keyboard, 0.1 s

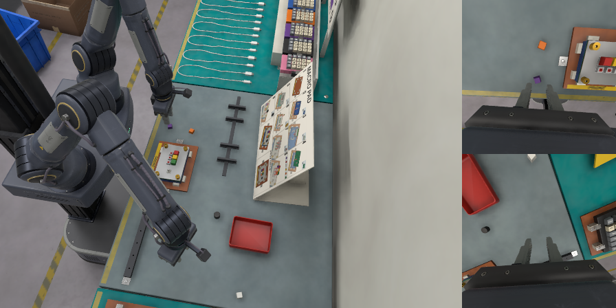R -117 984 290, 0 100 0, -49 0 -87, 30. L -211 1044 813, 1 100 0, -19 0 -98, 30. Base. Camera 1912, 2 85 53, 100 -2 0

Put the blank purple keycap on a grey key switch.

L> f5 w1
